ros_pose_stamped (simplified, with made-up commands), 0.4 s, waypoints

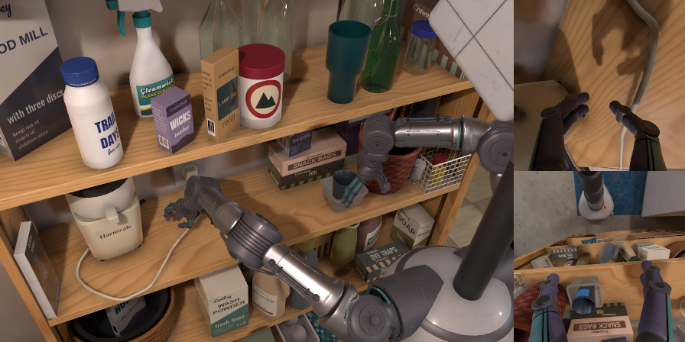R 275 18 184, 0 0 -100, 0 100 0, 83, tips 0 -50 96, 8 49 97, -8 49 97. L 489 407 52, 40 34 -85, -65 -55 -53, 21, tips 0 16 96, 8 -16 96, -8 -16 97. Camera -321 538 927, 69 -30 -67, -39 -92 0
right_pose: {position: {x: 0.2748, y: 0.0184, z: 0.1841}, orientation: {x: 0.000, y: -1.000, z: 0.000, w: 0.001}}
right_gripper: {position: 0.0832}
right_thumb: {thumb_x: 0.0000, thumb_y: -0.0498, thumb_z: 0.0961}
right_index: {index_x: 0.0076, index_y: 0.0490, index_z: 0.0969}
right_middle: {middle_x: -0.0076, middle_y: 0.0490, middle_z: 0.0969}
left_pose: {position: {x: 0.4888, y: 0.4075, z: 0.0515}, orientation: {x: -0.871, y: 0.406, z: -0.115, w: 0.250}}
left_gripper: {position: 0.0212}
left_thumb: {thumb_x: 0.0000, thumb_y: 0.0165, thumb_z: 0.0957}
left_index: {index_x: 0.0076, index_y: -0.0160, index_z: 0.0964}
left_middle: {middle_x: -0.0076, middle_y: -0.0162, middle_z: 0.0966}

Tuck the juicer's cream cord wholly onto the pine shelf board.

right_pose: {position: {x: 0.2750, y: 0.0184, z: 0.1841}, orientation: {x: 0.000, y: -1.000, z: 0.000, w: 0.000}}
left_pose: {position: {x: 0.4802, y: 0.4063, z: 0.0532}, orientation: {x: -0.871, y: 0.406, z: -0.115, w: 0.250}}
left_gripper: {position: 0.0200}
left_thumb: {thumb_x: 0.0000, thumb_y: 0.0155, thumb_z: 0.0957}
left_index: {index_x: 0.0076, index_y: -0.0150, index_z: 0.0964}
left_middle: {middle_x: -0.0076, middle_y: -0.0152, middle_z: 0.0966}
